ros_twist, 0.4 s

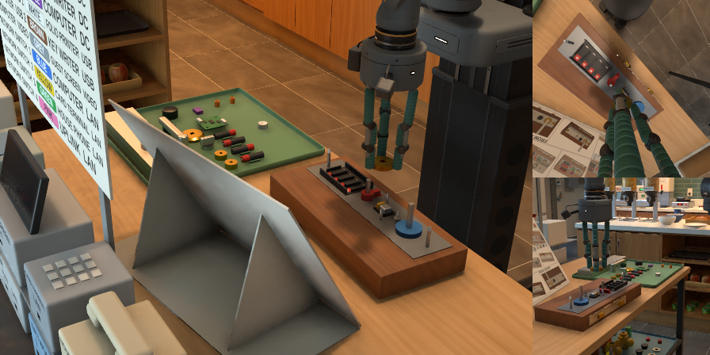R 478 339 967, 0 -1 -100, -100 4 0, 36. Camera 1228 1229 1567, -44 -75 -49, -86 50 1

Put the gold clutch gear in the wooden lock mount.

twist: {linear: {x: 0.013, y: 0.176, z: -0.027}, angular: {x: 0.00, y: 0.00, z: 0.00}}
gripper: {position: 0.027}
